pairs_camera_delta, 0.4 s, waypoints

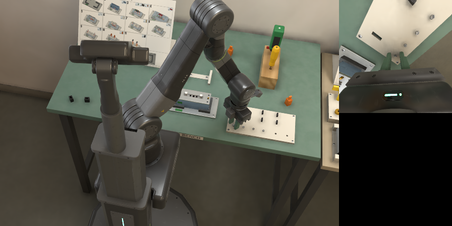R 258 42 1724, -1 60 80, 55 67 -49, 23. Base. Camera 1432, 2 -60 -80

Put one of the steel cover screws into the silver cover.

position x=+0 y=+2 z=+1 rotation rx=+0.0 ry=+0.0 rz=+0.0 grip=-23 | base forward=+0 left=+0 turn_left=+0.0
